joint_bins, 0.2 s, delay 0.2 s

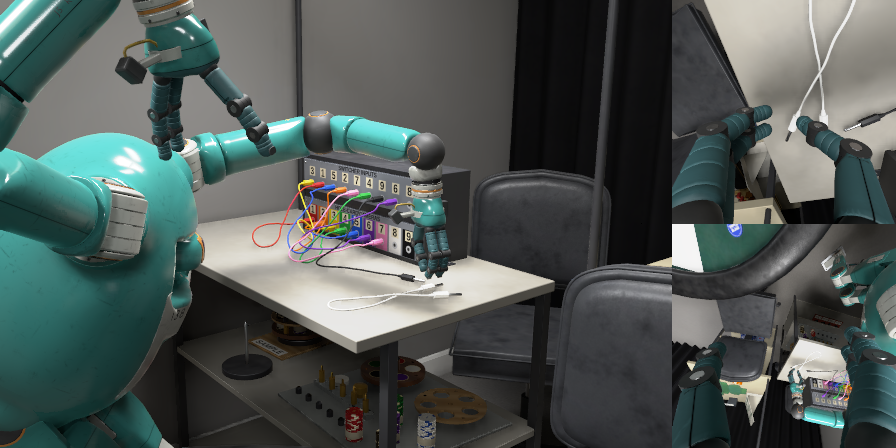R joints 107 129 -28 102 139 -115 -116, 281 -401 392, 25 25 -94, -83 55 -7, 126, tips 0 -75 146, 12 74 147, -12 74 147. L joints 122 54 -86 80 99 -85 -18, 606 144 78, 5 2 -100, -35 94 0, 26, tips 0 22 146, 12 -21 146, -12 -21 147. Torso joints 365. Base. Camera 423 -1218 490, 0 97 -23, 100 0 0

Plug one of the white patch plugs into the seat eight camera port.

128 128 128 128 128 128 128 255 128 128 128 128 128 128 128 128 128 128 127 128 124 128 128 125 53 128 128 128 128 128 128 128 128 128 128 128 128 128
